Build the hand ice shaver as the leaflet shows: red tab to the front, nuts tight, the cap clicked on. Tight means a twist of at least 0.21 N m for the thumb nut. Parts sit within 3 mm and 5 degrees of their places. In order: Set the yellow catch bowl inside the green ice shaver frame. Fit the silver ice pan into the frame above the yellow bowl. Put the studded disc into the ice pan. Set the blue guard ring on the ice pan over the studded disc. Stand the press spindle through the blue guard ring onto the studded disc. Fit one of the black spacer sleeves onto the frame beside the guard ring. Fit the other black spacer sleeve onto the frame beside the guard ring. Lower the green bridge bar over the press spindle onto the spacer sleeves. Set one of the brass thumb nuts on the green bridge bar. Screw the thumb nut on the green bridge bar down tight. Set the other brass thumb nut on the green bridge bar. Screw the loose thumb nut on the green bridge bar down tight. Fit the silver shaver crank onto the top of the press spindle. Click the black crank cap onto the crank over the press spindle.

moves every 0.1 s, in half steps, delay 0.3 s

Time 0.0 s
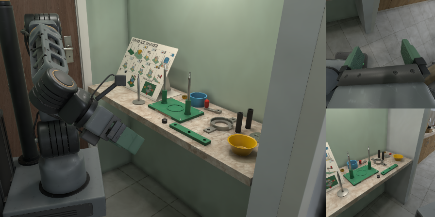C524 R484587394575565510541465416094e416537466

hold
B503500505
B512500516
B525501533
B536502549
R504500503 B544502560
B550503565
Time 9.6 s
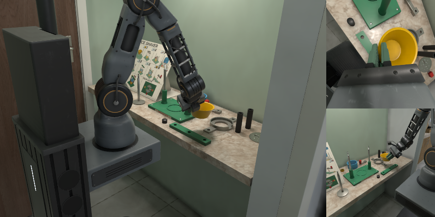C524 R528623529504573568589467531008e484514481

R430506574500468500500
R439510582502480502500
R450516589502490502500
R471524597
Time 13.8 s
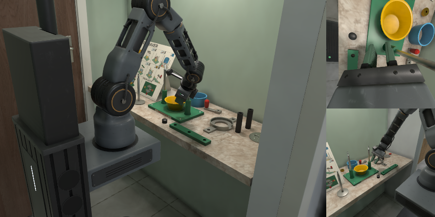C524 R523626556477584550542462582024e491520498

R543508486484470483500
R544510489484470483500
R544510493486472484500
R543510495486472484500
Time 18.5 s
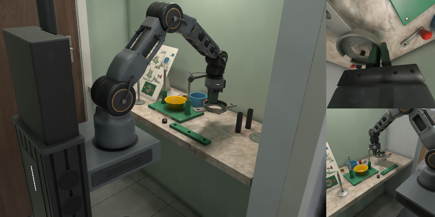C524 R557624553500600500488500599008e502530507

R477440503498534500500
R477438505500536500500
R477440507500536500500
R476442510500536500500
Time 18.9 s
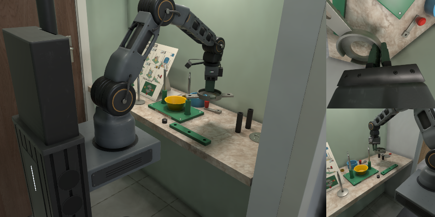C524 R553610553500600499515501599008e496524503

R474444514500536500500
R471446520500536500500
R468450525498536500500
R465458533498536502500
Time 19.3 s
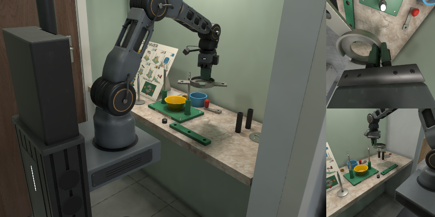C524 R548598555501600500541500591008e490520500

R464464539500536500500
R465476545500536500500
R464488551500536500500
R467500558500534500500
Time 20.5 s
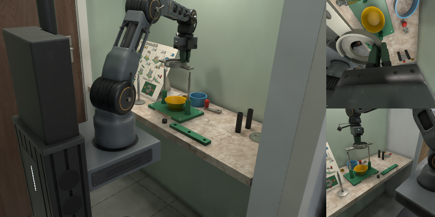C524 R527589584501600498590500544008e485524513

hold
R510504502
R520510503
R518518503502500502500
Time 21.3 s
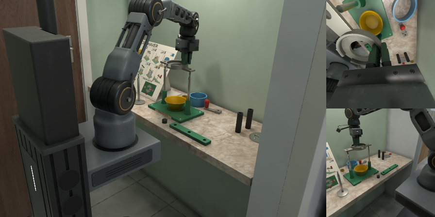C524 R529592587499600500590501544008e487527515

R498526500
R500530500
R500538498
R500556498
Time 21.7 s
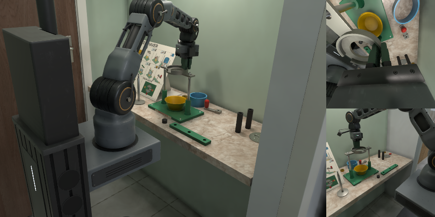C524 R529598587499600500590501544008e487528516

R500572500
R500576500
R500574500
R500558500
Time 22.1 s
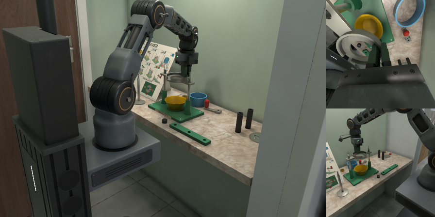C524 R529609587499600500590501544008e489529518

R500542500
R500526500
R500518500500500500516
R498508500
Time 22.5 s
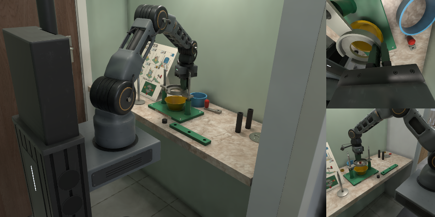C524 R529623587499600500590501544008e491534522

hold
R500500498
hold
hold
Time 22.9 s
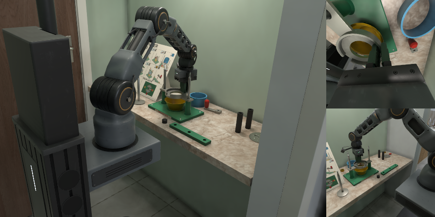C524 R529627587499600500590501544008e492535523

hold
hold
R500482500
R500462500
R504442503
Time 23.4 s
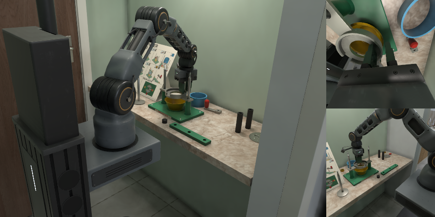C524 R529627587499600500590501544024e492535523

R509430505
R516436504
R525448498500500500520
R542468478500498500500
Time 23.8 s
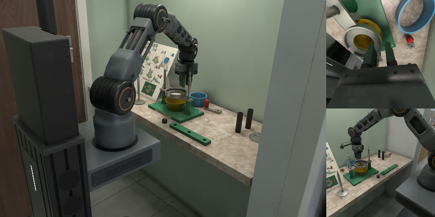C524 R530617587499600500590501544024e491533521

R559482459500496500500
R570494440500494500500
R574502430500494500500
R574510426498494500500
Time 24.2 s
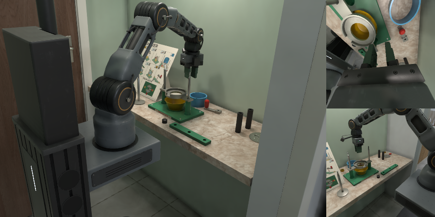C524 R535608586499600500589501545024e492531519

R574516426498492500500
R572520426500492498500
R572520426500492498500
R570520426500492500500
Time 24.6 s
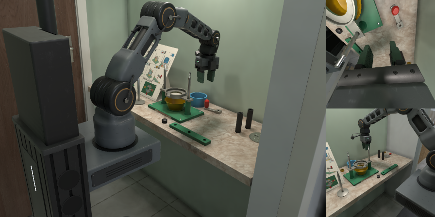C524 R553609570499600499587501549044e498530513

R572522426500492500500
R570524426500494498500
R568526426498494498500
R568528426498492500500
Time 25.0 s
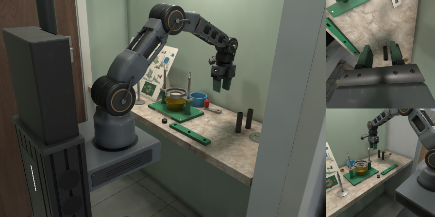C524 R567612556499600500584501554044e505532507

R568528426500492500500
R568528426500492500500
R568530426500492498500
R568534426500492498500
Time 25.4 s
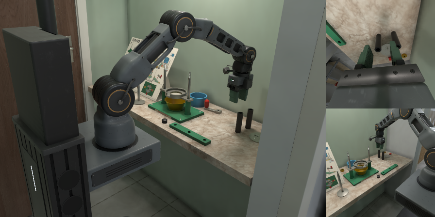C524 R584619537500600499581501559044e513536502

R566534425500494500500
R564536427500494500500
R562538429500494498500
R557538434498496498500
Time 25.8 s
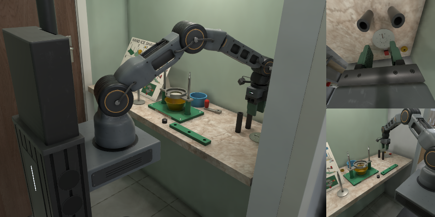C524 R599626521500600500577500564044e523544496

R550538441
R533534459500498500500
R518526474
R508514489
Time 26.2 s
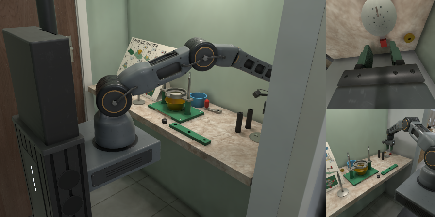C524 R612634506500600499575500567044e532557490

R503504496
hold
hold
R503516505
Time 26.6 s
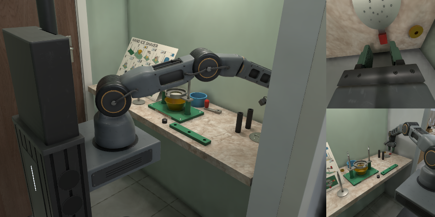C524 R616639501500600500574500567044e536565487

R509532507500498500500
R509542507
R506540503500498500500
R502534500
R500526500
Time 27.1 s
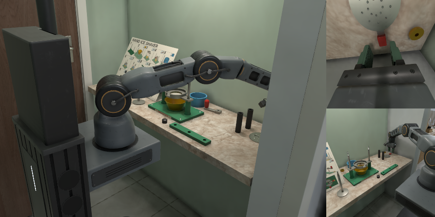C524 R616642502500600500574500567044e537568488

hold
R500504500
hold
R500500500500500500460
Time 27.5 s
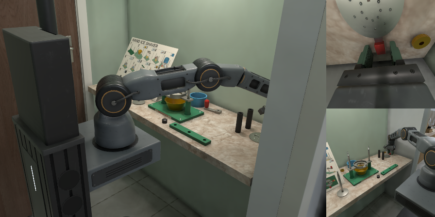C524 R617649503500600500573500568044e538574488

R500498500500500500460
R500500500500500500460
R500500500500500500460
hold
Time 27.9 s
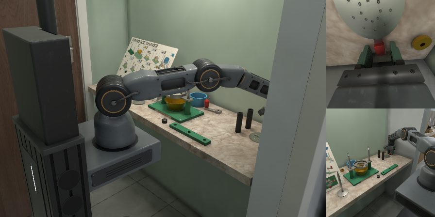C524 R617650503500600500573500568044e538574488

hold
hold
hold
hold
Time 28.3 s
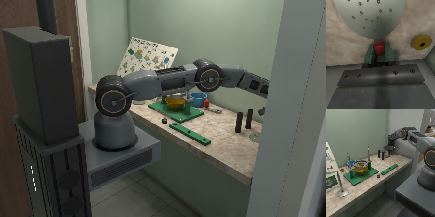C524 R617650503500600500573500568022e538574488

hold
R488486496500500502500
R473472494499496506500
R452460495498488510500
R437458500498480512500
R434462506500472512500
R438468509502468512500
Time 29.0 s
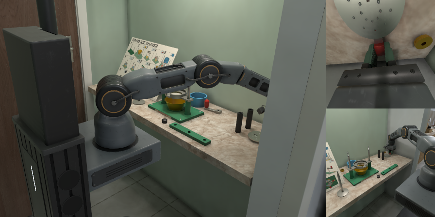C524 R616648502499600499573501568022e537569488

R444476510502464512500
R450480510502462510500
R456484509503464507500
R458484510503464507500
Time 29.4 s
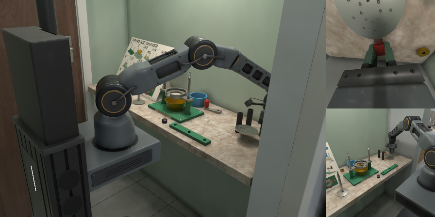C524 R601640502491600498557507582022e531554488

R460484510505464507500
R462486510505464507500
R462488510505464505500
R462488510505464505500
